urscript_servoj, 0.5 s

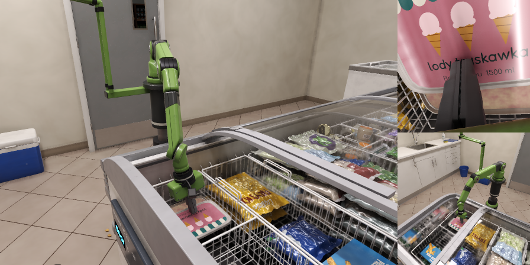R joints 20 92 59 19 32 127, 486 -128 327, 14 17 -98, 1 -99 -17, 0. Camera 1080 -498 906, -78 51 -38, 55 84 0
servoj([0.3561, 1.6010, 1.0376, 0.3324, 0.5502, 2.2253])
rq_move(255)

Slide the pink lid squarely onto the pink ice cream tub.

servoj([0.3896, 1.5494, 1.2257, 0.5161, 0.4263, 2.0591])
rq_move(254)
